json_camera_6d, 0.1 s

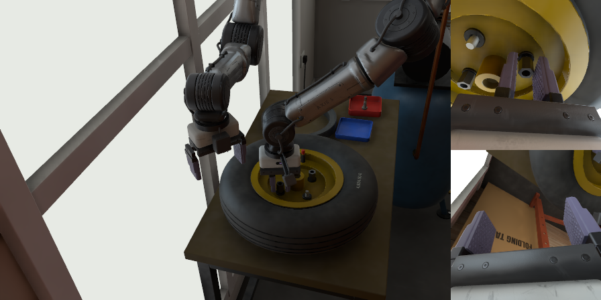R -16 28 939, 10 80 59, 90 -32 29, 94. L 137 84 1091, 10 80 59, -99 4 11, 24. Camera 837, -10 -80 -59
{"right": {"position": [-0.016, 0.028, 0.939], "rotation": [-0.427, -0.499, 0.754, 0.899, -0.324, 0.295], "gripper": 0.094}, "left": {"position": [0.137, 0.084, 1.091], "rotation": [-0.062, 0.593, -0.803, -0.993, 0.041, 0.107], "gripper": 0.024}}

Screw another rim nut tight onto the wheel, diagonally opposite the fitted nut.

{"right": {"position": [-0.016, 0.028, 0.939], "rotation": [-0.428, -0.500, 0.753, 0.898, -0.325, 0.295], "gripper": 0.094}, "left": {"position": [0.137, 0.083, 1.093], "rotation": [0.451, 0.489, -0.746, -0.887, 0.337, -0.315], "gripper": 0.024}}
